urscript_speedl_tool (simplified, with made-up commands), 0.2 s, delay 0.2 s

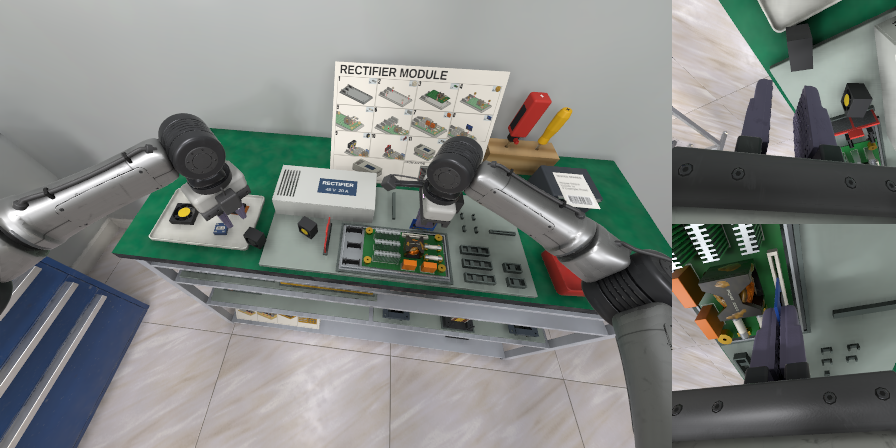R 202 490 330, 0 100 1, 13 -1 99, 1. L -213 433 308, 0 100 0, 71 0 71, 21. Camera 585, 0 84 55, 100 0 0

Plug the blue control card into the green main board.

right: speedl(in_tool([0.000, -0.002, 0.004, 0.01, 0.03, 0.00]), a=5)
right: rq_move(255)
left: speedl(in_tool([0.000, 0.000, 0.000, 0.00, 0.00, 0.00]), a=5)
left: rq_move(197)
